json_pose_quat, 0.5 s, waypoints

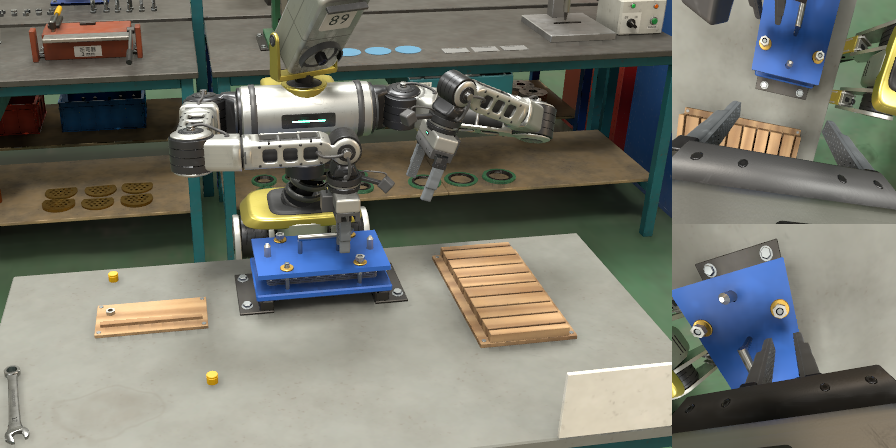R 373 34 139, 1 0 -100, 100 -1 1, 26. L 312 203 233, 1 -31 -95, -100 -1 0, 110. Base. Camera 1961 -243 1002, -88 14 -45, 16 99 1
{"right": {"position": [0.373, 0.034, 0.139], "rotation": [0.002, 0.709, 0.705, 0.002], "gripper": 0.026}, "left": {"position": [0.312, 0.203, 0.233], "rotation": [0.111, 0.702, -0.694, 0.115], "gripper": 0.110}, "base": [0.000, 0.000, 0.000]}

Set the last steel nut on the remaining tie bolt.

{"right": {"position": [0.368, -0.138, 0.143], "rotation": [0.001, 0.747, 0.665, -0.002]}, "left": {"rotation": [0.110, 0.702, -0.694, 0.115]}}
